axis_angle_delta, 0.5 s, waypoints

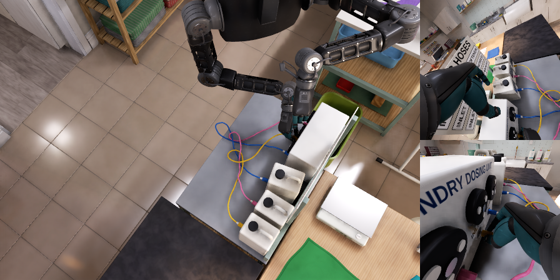R 410 74 55, 39 34 -85, 65 -76 -1, 2, tips 16 36 123, 16 60 125, 7 45 63, -10 43 56. L 463 -3 406, 1 -1 -100, -94 34 -2, 41, tips 15 -8 124, 15 -85 125, 7 -43 74, -10 -40 66. Base. Camera 984 -395 1638, -39 6 -92, 26 96 -5

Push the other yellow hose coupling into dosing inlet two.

right position: 1.1 1.5 0.5; rotation: -0.04 0.07 -1.00 8.5; gripper: 0.0; thumb: 0.7 3.0 -1.5; index: 0.6 -3.2 -1.7; middle: 0.0 0.0 0.0; ring: 0.0 -0.1 -0.1
left position: 0.1 0.1 0.0; gripper: 4.1; thumb: 0.0 0.0 0.0; index: 0.0 0.0 0.0; middle: 0.0 0.0 -0.1; ring: 0.0 0.0 -0.1
base: 0.0 0.0 0.0
